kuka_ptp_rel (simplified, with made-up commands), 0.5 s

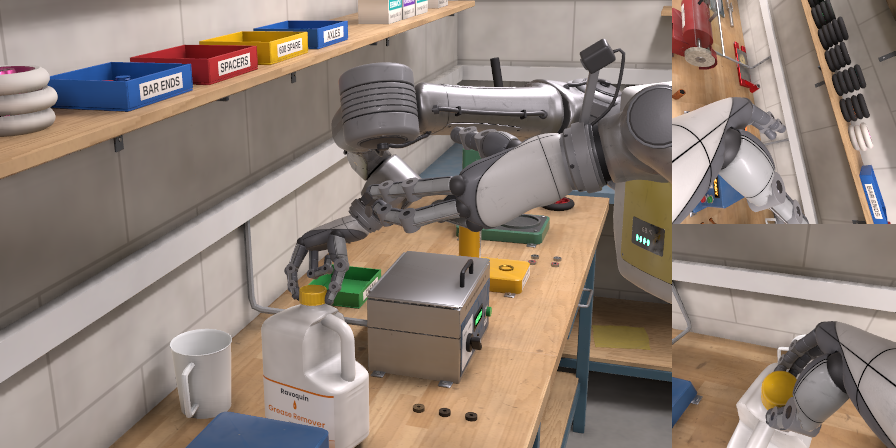R joints 104 12 132 130 -39 -82 -73, 487 -441 279, 38 32 -87, 65 -76 0, 39, tips 13 19 134, 26 73 135, 7 75 135, -11 45 62. L joints 52 62 -13 121 -108 60 -48, 576 101 632, 25 -97 -4, -87 -25 44, 104, tips 9 10 133, 26 -112 135, 6 -113 135, -11 -43 72. Torso joints 916. Camera 1002 866 853, -38 -87 -31, -91 41 -3

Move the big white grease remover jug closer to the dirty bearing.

R: PTP_REL {A1 0.31, A2 -0.08, A3 -0.26, A4 0.13, A5 -0.36, A6 0.05, A7 0.16}
R: GRIP(24.6)
R: SET_middle({middle_x -0.4, middle_y -1.0, middle_z -0.4})
R: SET_ring({ring_x 0.0, ring_y 1.6, ring_z -1.5})
L: PTP_REL {A1 -0.05, A2 0.00, A3 0.00, A4 -0.06, A5 0.03, A6 -0.05, A7 -0.08}
